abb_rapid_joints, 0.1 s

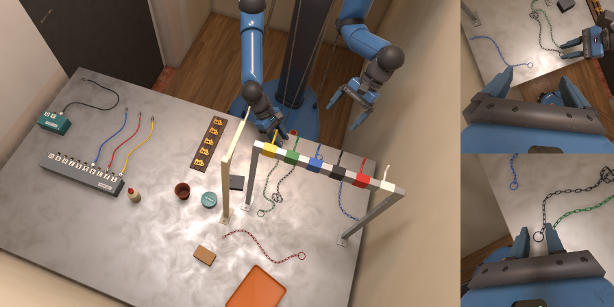R joints -34 29 47 40 -54 111, 515 218 30, 6 66 -75, 100 -9 0, 34. L joints 40 -7 129 28 -101 134, 414 363 191, 52 -16 -84, -29 -96 0, 94. Torso joints 804. Base. Camera 1128 404 1119, -38 -25 -89, -57 82 0
T_ROB_R: MoveAbsJ [-34.0,29.2,46.8,39.8,-54.0,111.2], vmax, fine, tool0;
T_ROB_R: g_MoveTo 34.1;
T_ROB_L: MoveAbsJ [40.0,-7.0,128.6,27.8,-100.6,133.6], vmax, fine, tool0;
T_ROB_L: g_MoveTo 94.0;
Set_torso [804.2];
Set_base [0.0,0.0,0.0];

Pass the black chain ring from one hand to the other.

T_ROB_R: MoveAbsJ [-34.2,30.7,42.3,41.5,-51.6,109.0], vmax, fine, tool0;
Set_base [0.0,-0.1,0.0];
